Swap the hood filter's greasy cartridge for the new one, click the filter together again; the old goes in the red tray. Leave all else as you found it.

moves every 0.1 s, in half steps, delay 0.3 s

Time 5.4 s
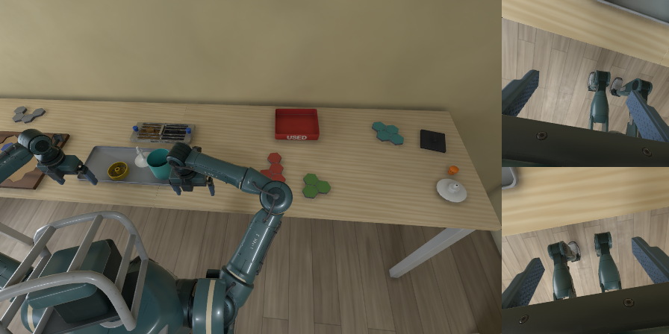C554 R441706368500600500600500496110e508662338 L339692374500600501600500496110e303643308

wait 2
L498498498500498500500
L491498496502496498500
L487496494502492498500
L482494493502490498500
L480492489501488496500
L475492486503484493500e485506472
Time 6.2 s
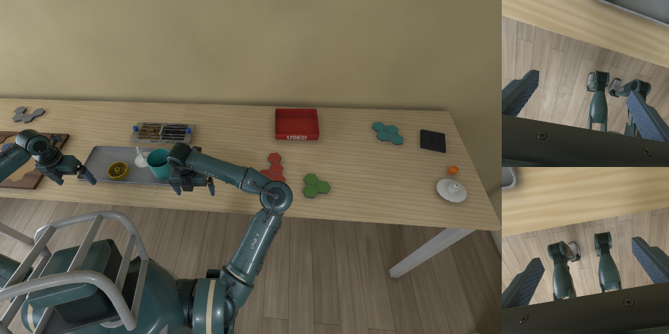C554 R441706368500600500600500496110e508662338 L337692373501600502600499499110e302644306

L471492485503482493500
L470492481503480493500
L470494479503478491500
L467496477502476487500e475522462
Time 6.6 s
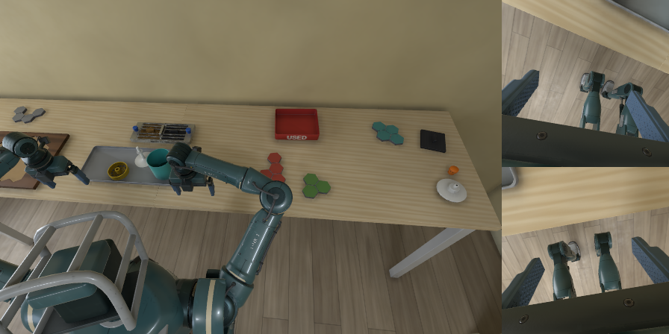C554 R441706368500600500600500496110e508662338 L332690370506600504599494510110e298646300

L469498475501476486500e474524460
L471502475501476486500e473532462
L475504474501476484500e473540464
L479508473499476482500e472546467
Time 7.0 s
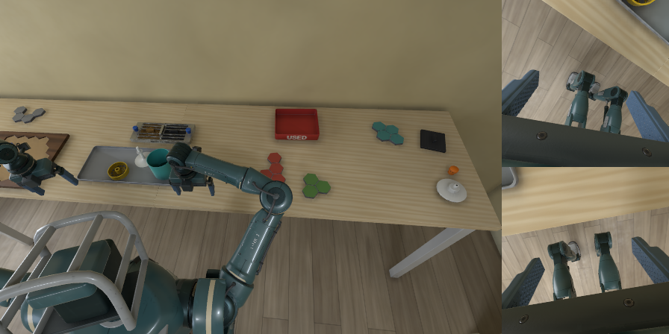C554 R441706368500600500600500496110e508662338 L325689365514599507595485528110e292651292

L483510475498476480500e472550470
L490514479498478478500e475554476
L499516482496480476500
L507518482494484477500
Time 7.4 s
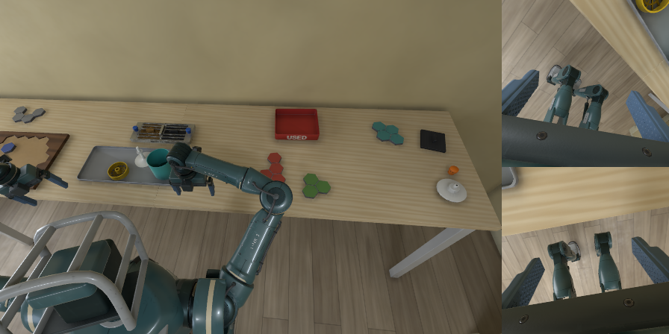C554 R441706368500600500600500496110e508662338 L320691359526596511585472545110e286661285

L516518485494486477500
L523518492494488477500e483568507
L532520496492494477500e485572521
L540524499490498477500e491564530
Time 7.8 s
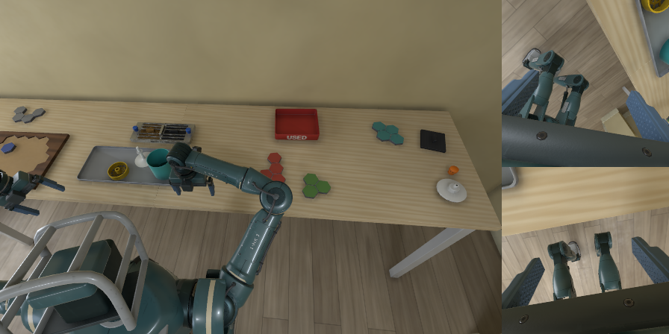C554 R441706368500600500600500496110e508662338 L321695356542590512572459556110e281675282

L549526501488502480500
L558522504487506484500e501560553
Re500498500 L566518504488510488500e506556566
L574514505488512492500e510540567
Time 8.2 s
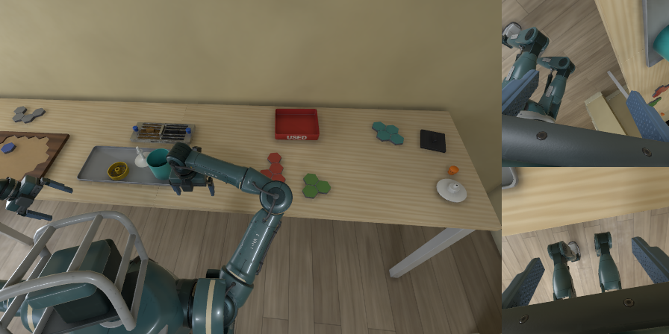C554 R441706368500600500600500496110e508662338 L330700355556582507563452561110e279689288

L582506502487516496500e519526580
L581500500490518502500e522514579
L580498494491518508500e526502577
L579496488492518512500e533492579
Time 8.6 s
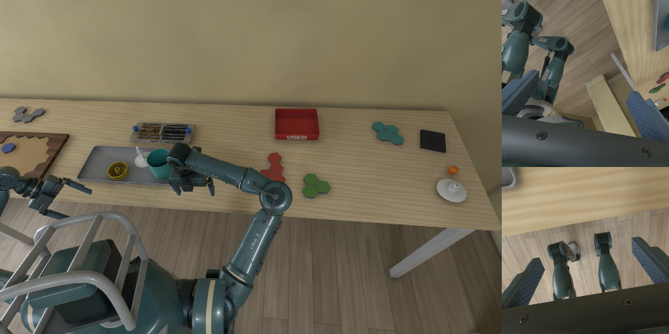C554 R441706368500600500600500496110e508662338 L346703356561579493566454560110e282699303

L575496486495518517500e536478577
L570496483498516521500e537464571
Re498498500 L564496480500516524500e540452564
L555498478503514530500e545448559
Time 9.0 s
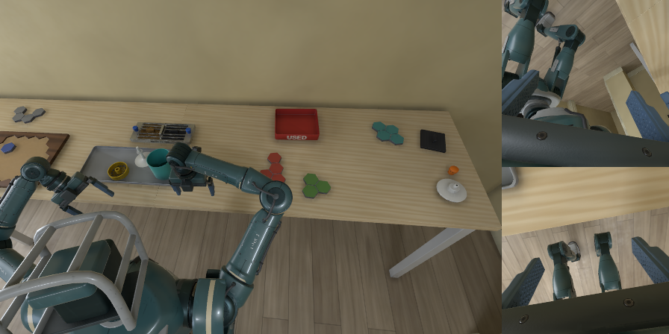C554 R441706368500600500600500496110e508662338 L364702354551584480578465552110e289697321

L547498477506510531500e548440550
L540500476506508533500e546430539
L531502478508506535500e548430532
L523502482513502536500e549428524
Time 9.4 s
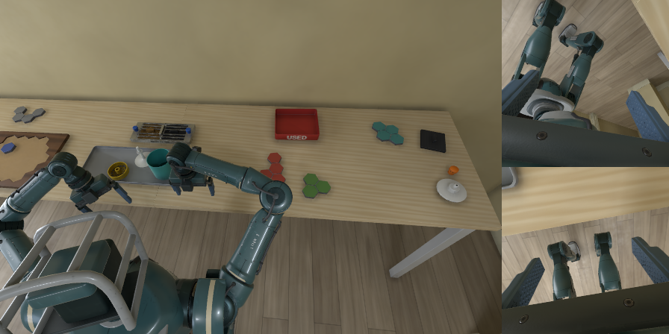C554 R441706368500600500600500496110e508662338 L376701349529593478589483543110e299685334

L514502485515500538500e549424513
L506502489515498538500e548426506
L501502492517496536500e546428498
L497500494518494533500e543432492
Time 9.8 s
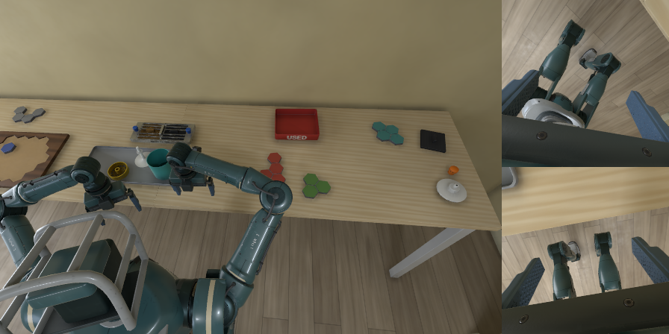C554 R441706368500600500600500496110e508662338 L382702345500599486591506541110e310668339

L493498497518492531500e543438488
L489496498517490529500e540442483
L486494501517490527500e537446479
L484492501517490525500e535452479
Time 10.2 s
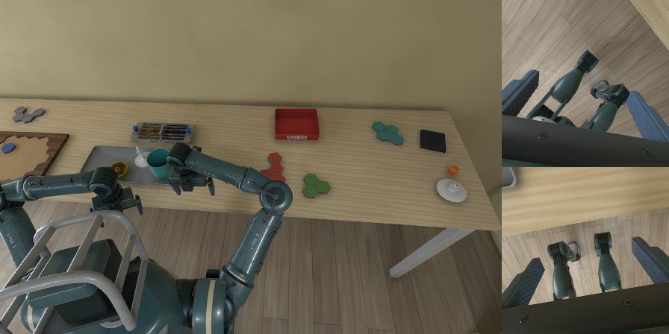C554 R441706368500600500600500496110e508662338 L381702343474597499585523547110e320653338

L484492503516492523500e533456478
L484492503516492521500e531462478
L486492502513492518500e527468479
L486492502513492516500e521474480
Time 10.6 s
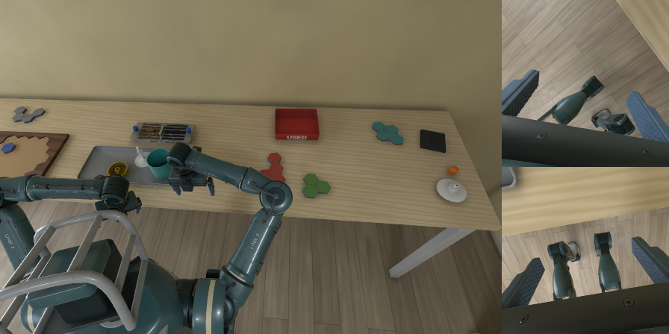C554 R441706368500600500600500496110e508662338 L378701344455589509575532557110e328642333

L488492502510494512500e517480483
L492494501508496509500e514484487
L494496501505496507500e511488492
L496496501
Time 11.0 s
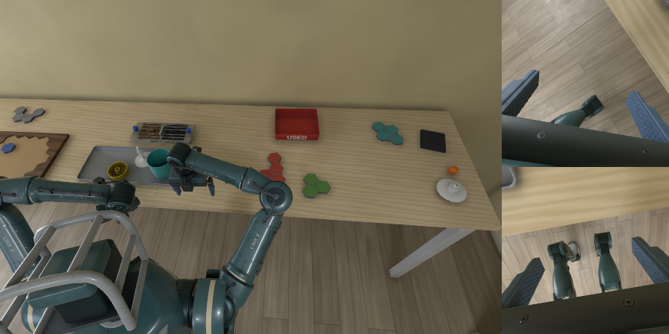C554 R441706368500600500600500496110e508662338 L375699344444582514567535565110e333636329

L498498500502500502500
hold
hold
R530488509507506493460
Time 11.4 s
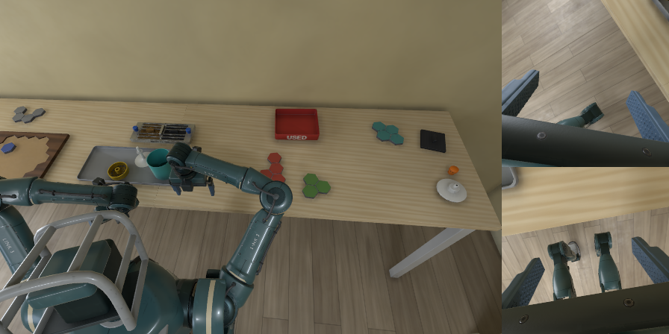C554 R441706368500600500600500496110e508662338 L374698344441579516565535567110e334635328

R562476519515514483460
R586466525520520476460
R599460531524524473460e528472462
R607458531525526471460e525456449
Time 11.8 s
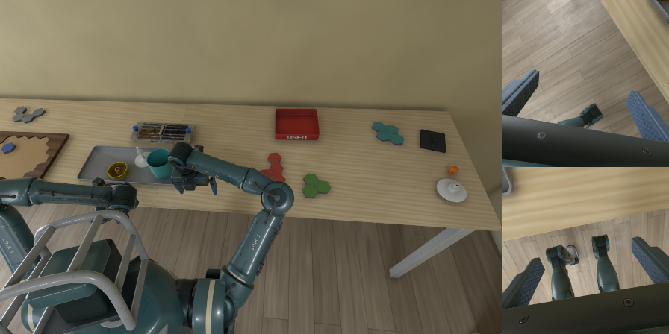C554 R448703370506600505599494491101e511661335 L374698344441579516565535567110e334635328

R609456529525524469463e518448444
R607454529525524469500e512452445
R603456530525524471500e510462454
R584464524520520476500e508478468
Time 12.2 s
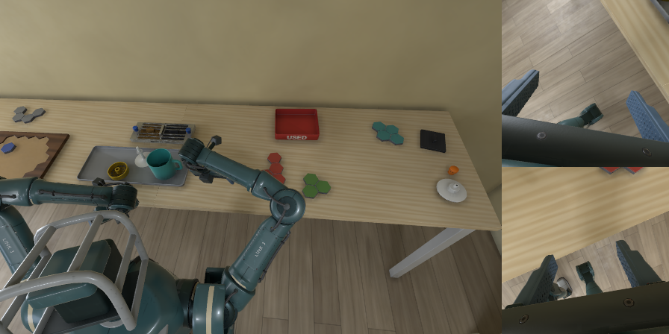C554 R471694376530593520593477470065e516652325 L374698344441579516565535567110e334635328

R560474518515514483500
R532486510508508490500
hold
hold
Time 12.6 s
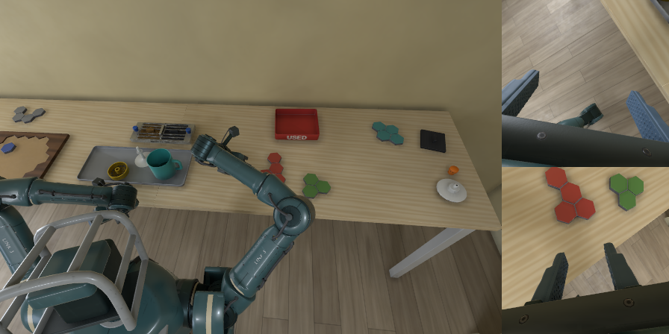C554 R489686381549583527582468452046e518647317 L374698344441579516565535567110e334635328

hold
R500500500 B501500500
B507500503
L500500500 B519501509
B532502516
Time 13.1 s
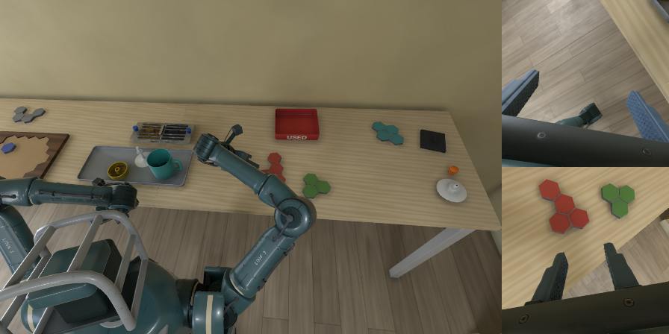C554 R491686382550582527581467451046e518647317 L374698344441579516565535567110e334635328

B543502522
B552503526
B558503528
B561504529
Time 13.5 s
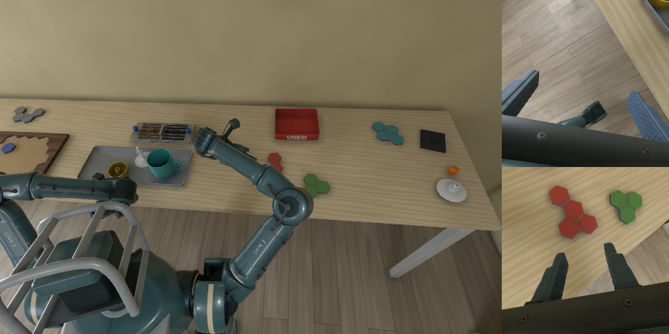C554 R486686394549582529582467454046e516647335 L371698353440579514563535569110e332634337

B560504529
B556503528
B549503524
B540502520
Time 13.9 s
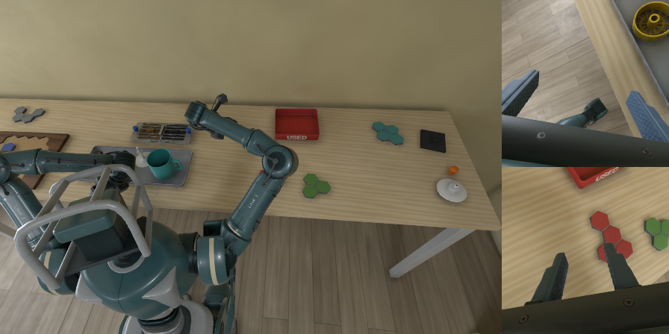C554 R474686426547582533586467461046e508647370 L363698375439579508556535575110e325635356

B528501514
B515501508
hold
hold
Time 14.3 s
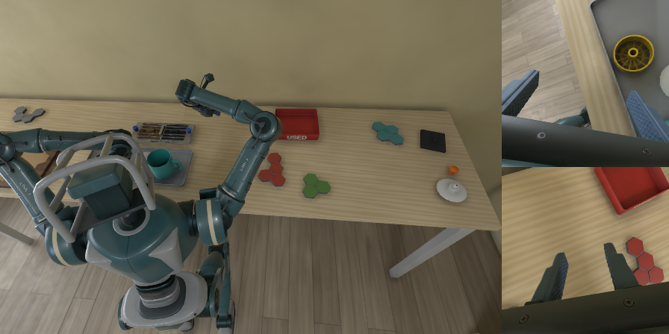C554 R462686451544582536588467467046e501647395 L355698392439579504551535578110e319635369

hold
hold
hold
hold
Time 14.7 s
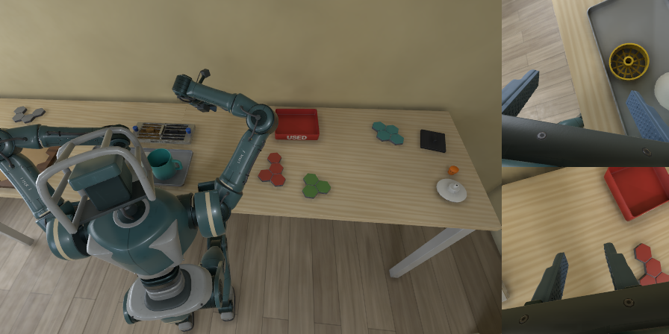C554 R461686453544582537589467468046e501647396 L354698393439579504550535579110e319635369

R473512507493498507500 L515504526500510488460e501496494
R444526514486494515500 L530510555500522476460e496502499
R420536520479492520500 L541512580500530465460e481522518
R407540523476492525500 L549514593498536458460e471538532
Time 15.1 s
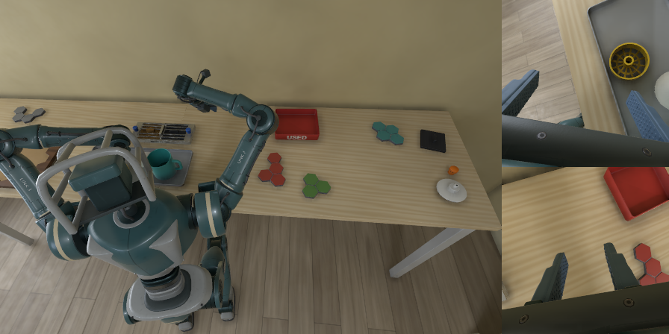C554 R458687454542584535590468469046e499647397 L355699395442581505554533577106e319634369

R399542524476490527500 L554514596498538456460e468550538
R400542522477490529500 L556512596500540455460e469560544
R402544522476490527500 L556512596500540455460
R406548521478490524500 L556510594500538453460
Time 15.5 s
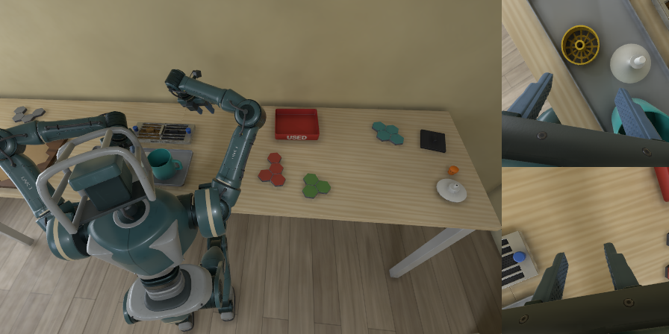C554 R439695459524594523596480480046e488650407 L366701414471594515579515559070e314642375

R422564518482492522500 L557510593500538453460
R445576512487494517500 L557508593500538455460
R470572505492498510500 L557508591500540455466
R488556502 L557506589500540453500
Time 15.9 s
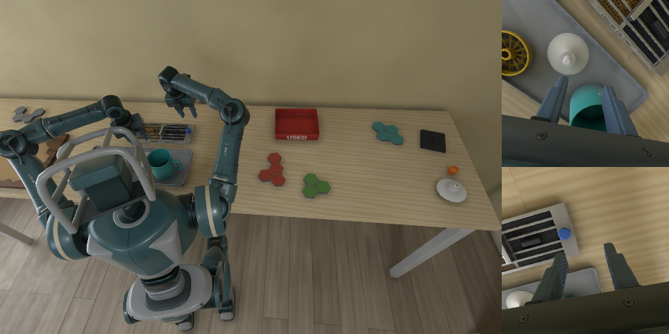C554 R419707464505600507599496489046e476659416 L378703435509598517593485533034e310655385

R498530500 L555508590500538455500e541568549
L554516586500536457500e560568552
L545538571500532464500e561572544
L534560553499524472500e552570531
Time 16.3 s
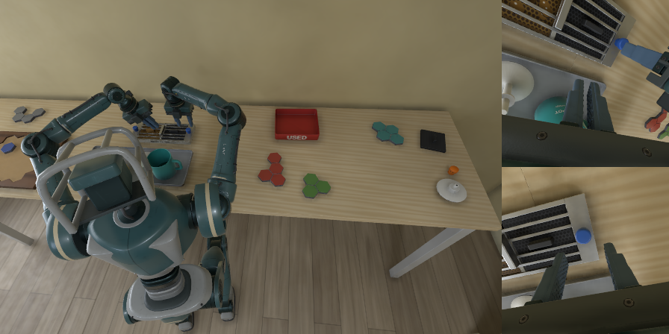C554 R414719465501600503599500490046e474666419 L390705455545589507589454506000e317671396

L519564529499514482500e532552519
R500500500 L510552508
L502530502
hold
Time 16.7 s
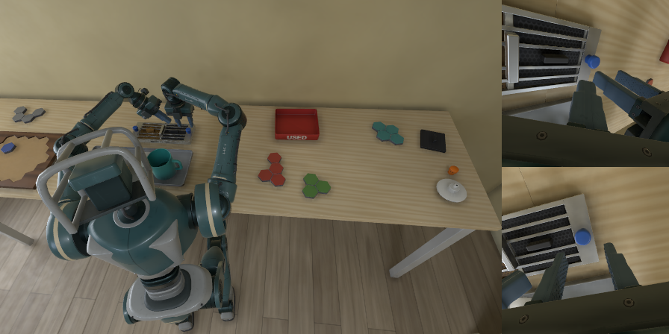C554 R415719465501600503599500490046e475666419 L398716467564577496576436491000e328685403

hold
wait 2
R499516508500498500500 L497520505502500500500
R499532516 L496540509
R501542516500498500500e495514505 L495544507
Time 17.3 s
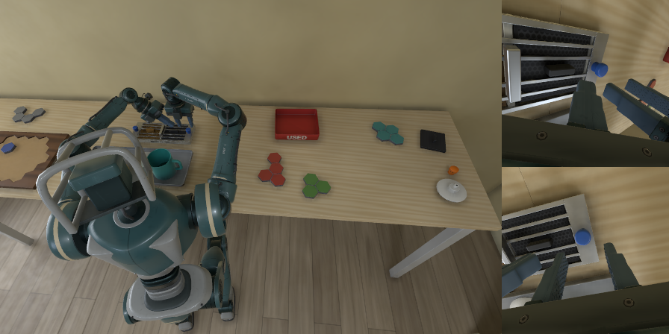C554 R415719465501600503599500490046e475666419 L398719467564577496576436491000e328687404

R499544508 L498538502
R500536502 L500534500
R500528500 L500536500
R500518502 L500538500
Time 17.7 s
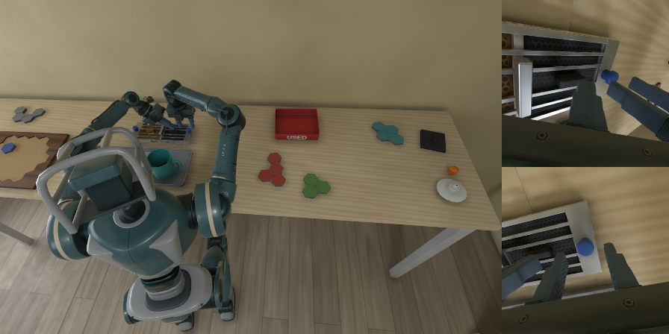C554 R415726468501600503600500491046e473669420 L397727469564577497576436490000e328691404

hold
hold
R501502504500500500460
R501502504500500500460
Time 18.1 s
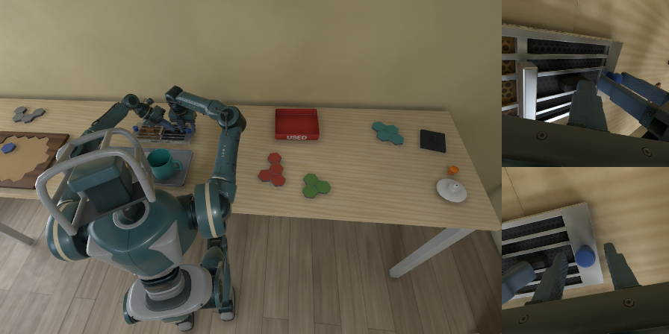C554 R415731467501600504600500491046e474671421 L397727469566575497574434489000e327692404

R501502504498500500460
R501502504498500500463
hold
hold
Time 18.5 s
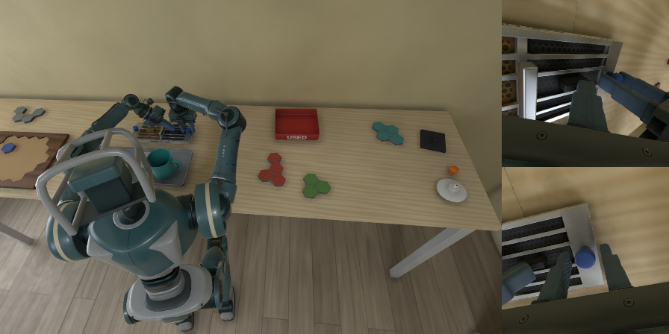C554 R415731467500600504600500491028e474671421 L397727469566575497574434490000e327692404

R500500502
R501490504
R501478504
R501466504
R498454502
R498468502
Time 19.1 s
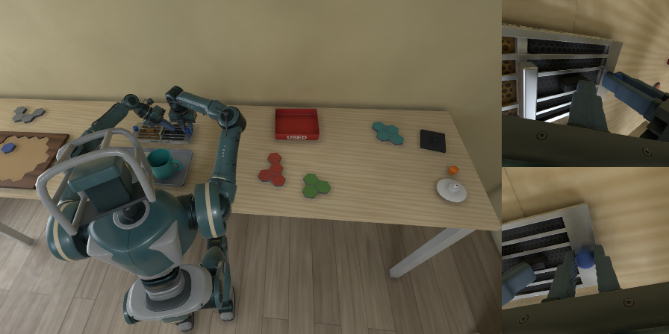C554 R415731467500600503600500491022e474671421 L397727469566575497574434490000e327692404

R499470504
R501482504
hold
hold
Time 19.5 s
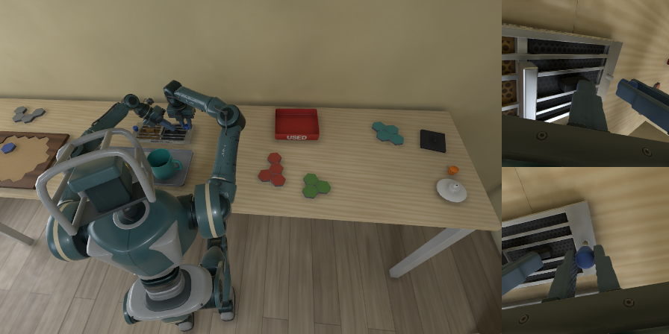C554 R415722467500600503600500491022e473667420 L397727469566575497574434490000e327692404

hold
hold
R499504504
R499506506
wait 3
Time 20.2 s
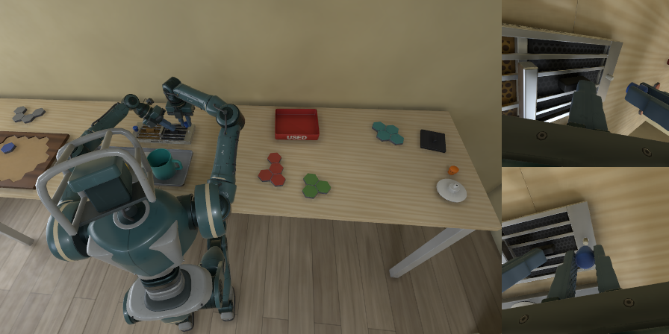C554 R415720468500600503600500491022e473667420 L397727469566575497574434490000e327692404

R521504484 L500516498
R547504465 L498490498497500507540
R566502447 L484468501500500510540
R574502436e591488465 L468450502503500516540e499452496
R577504431e592492459 L442468502503500526537e495452493
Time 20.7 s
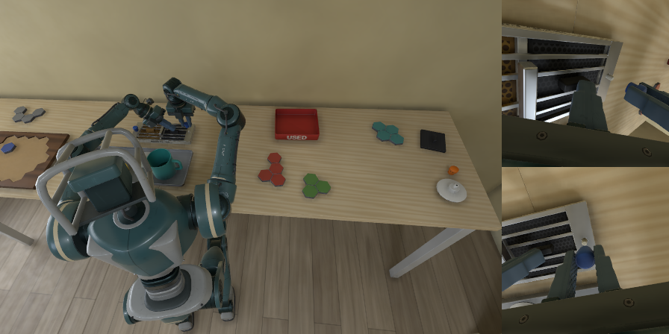C554 R418721465500600503600500491022e480666418 L397727469565576497575435490000e327692404

R575512434e586504458 L419492504502498534500e488462492
R554538452e564516470 L410504506502498536500e488468492
R532562472 L409504504502500536500
R514560489 L409504504503500538500
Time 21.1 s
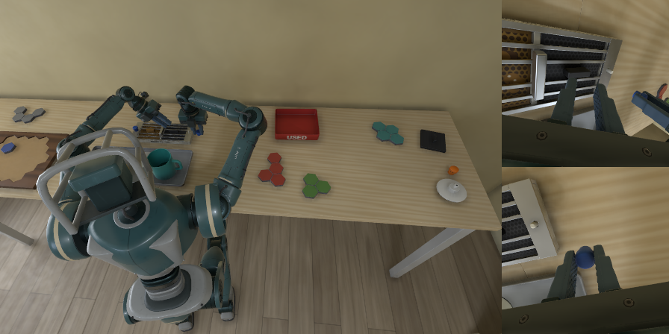C554 R434722451500600504600500491022e500666409 L388720469553585498584447490032e326683403

R504542497 L409504504503498538500
R500530500 L409500504502498536500
R500522500 L414500505502500534500
R500512500 L430500505503500530500e495480493
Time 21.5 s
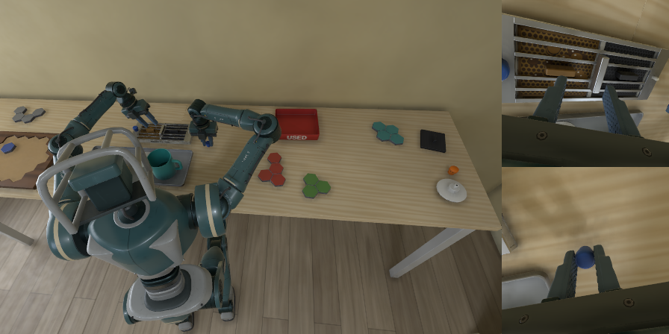C554 R440733446500600503600500491022e505670408 L368721470527596501596473490046e324677401

R500504500 L449500501502500522500e497482494
L474502501500500512500
L492502501
hold
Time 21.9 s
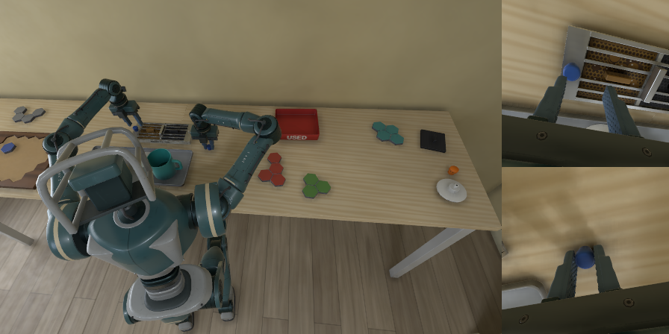C554 R440736446501600503600500491022e505671408 L350720471504600504599497490046e322673399

hold
hold
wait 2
L502502500
hold
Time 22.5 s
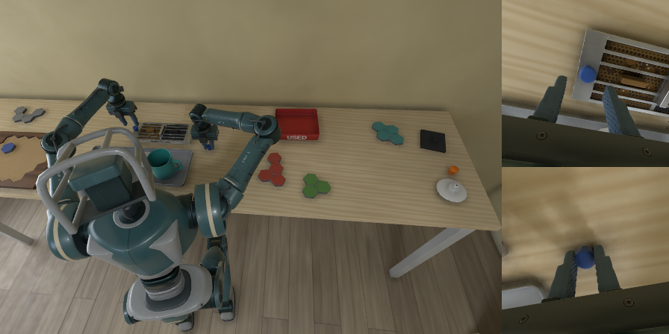C554 R440736446501600504600500491022e505671408 L348721471500600503600500490046e323673399

hold
hold
R500500500
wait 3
R500500500500500500520
hold
hold
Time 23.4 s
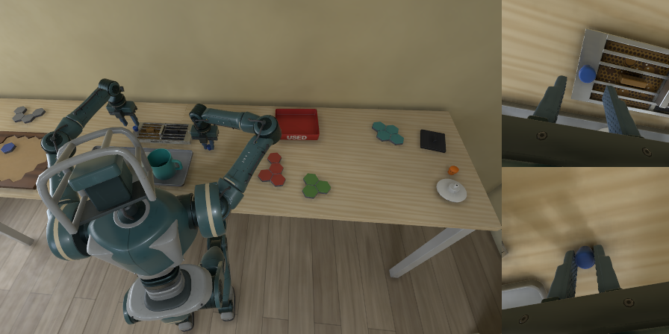C554 R440736446501600503600500491022e505671408 L348721471500600503600500490046e323673399

hold
hold
hold
R500490500
